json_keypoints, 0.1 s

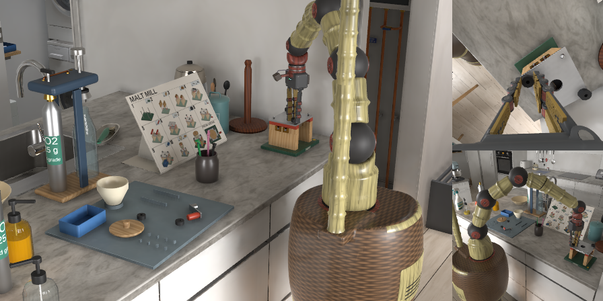R 496 -451 148, 0 0 -100, 86 -51 0, 26. Base. Camera -794 1714 990, 56 -75 -36, -80 -60 0
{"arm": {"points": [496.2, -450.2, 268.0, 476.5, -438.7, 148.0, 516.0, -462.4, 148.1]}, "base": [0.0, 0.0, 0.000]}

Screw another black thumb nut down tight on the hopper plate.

{"arm": {"points": [497.3, -450.2, 267.2, 488.0, -433.5, 147.3, 505.6, -465.4, 147.0]}}
